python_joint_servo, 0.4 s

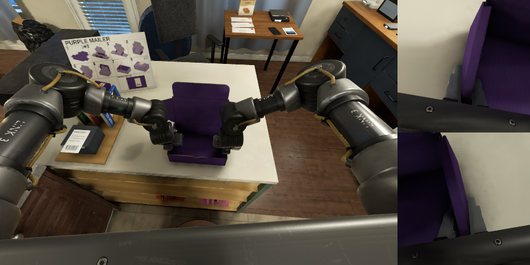R joints 81 15 -120 104 -63 -37 8, 497 -143 22, 37 -6 -93, -17 -99 0, 15. L joints 83 11 -122 97 -52 -32 -14, 527 93 24, 38 -5 -93, -14 -99 0, 8. Torso joints 796. Base. Camera 119 -3 681, 57 -3 -82, -6 -100 0
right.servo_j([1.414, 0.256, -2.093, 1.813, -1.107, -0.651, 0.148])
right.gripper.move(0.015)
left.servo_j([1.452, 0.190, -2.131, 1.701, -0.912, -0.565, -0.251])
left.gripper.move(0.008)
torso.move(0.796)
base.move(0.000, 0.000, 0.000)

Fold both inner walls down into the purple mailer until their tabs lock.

right.servo_j([1.410, 0.254, -2.106, 1.819, -1.109, -0.694, 0.154])
right.gripper.move(0.008)
left.servo_j([1.447, 0.189, -2.137, 1.711, -0.901, -0.609, -0.246])
left.gripper.move(0.005)
torso.move(0.795)
